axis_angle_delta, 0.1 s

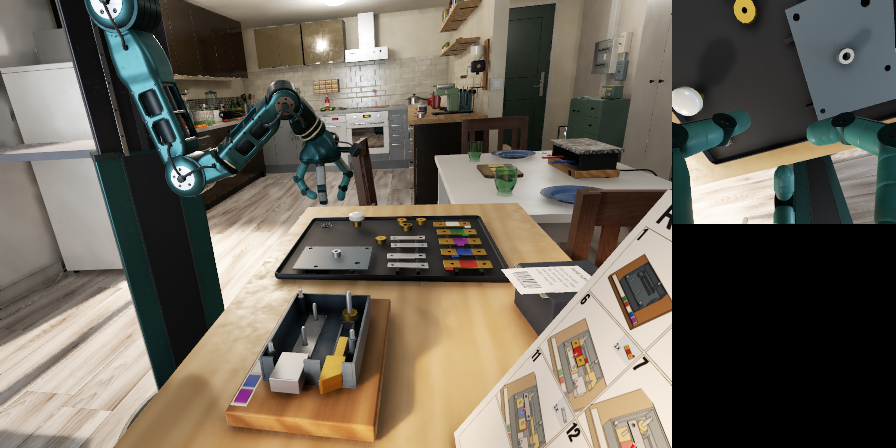R 269 303 917, -3 4 -100, -8 -100 -3, 51, tips 0 -42 149, 26 15 137, -26 15 137. Base. Camera 1003 -149 1154, -79 52 -33, 57 82 -7

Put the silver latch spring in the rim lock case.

position: -5.3 2.7 -1.9; rotation: -0.01 0.06 1.00 8.5; gripper: 3.6; thumb: 0.0 1.2 -1.3; index: -0.5 -0.3 -0.1; middle: 0.5 -0.3 -0.1
base: 0.0 0.0 0.0
